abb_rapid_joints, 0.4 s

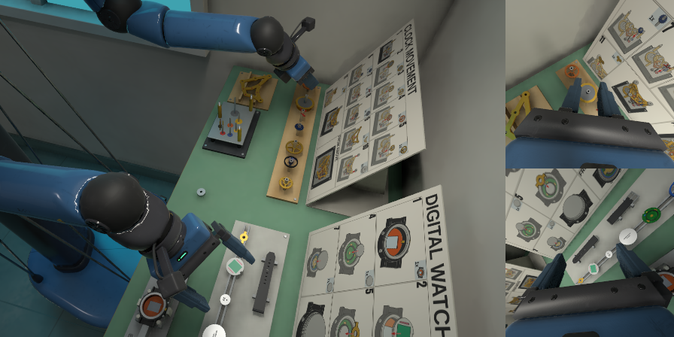R joints 20 -13 119 0 -66 -142, 469 -355 986, 60 -22 -77, -71 -59 -39, 94. L joints -13 23 71 -29 -63 -133, 697 171 966, 59 31 -74, 46 -89 0, 32. Torso joints 802. Base. Camera 478 -520 1520, 8 58 -81, 100 -6 5
T_ROB_R: MoveAbsJ [19.7,-13.0,119.3,-0.1,-66.4,-142.2], vmax, fine, tool0;
T_ROB_R: g_MoveTo 94.0;
T_ROB_L: MoveAbsJ [-13.1,23.4,70.6,-29.1,-62.8,-133.3], vmax, fine, tool0;
T_ROB_L: g_MoveTo 31.8;
Set_torso [802.1];
Set_base [0.0,0.0,0.0];

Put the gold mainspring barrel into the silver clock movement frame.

T_ROB_L: MoveAbsJ [-13.1,23.2,69.2,-29.4,-61.3,-132.5], vmax, fine, tool0;
Set_base [0.1,-0.1,0.0];
